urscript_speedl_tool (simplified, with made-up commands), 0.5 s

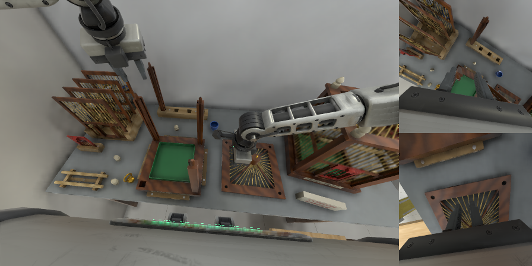R 136 484 214, 0 100 0, 9 0 100, 20. L -187 216 353, -8 94 33, 97 0 23, 43. Base. Head 4 55. Camera 549, 0 82 58, 100 0 0

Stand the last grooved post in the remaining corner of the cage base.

right: speedl(in_tool([0.000, 0.000, 0.000, 0.00, 0.00, 0.00]), a=5)
right: rq_move(209)
left: speedl(in_tool([0.166, 0.077, 0.032, 0.43, 0.00, -1.22]), a=5)
left: rq_move(156)
set_base([0.000, 0.000, 0.000])
set_head([0.00, 0.00])
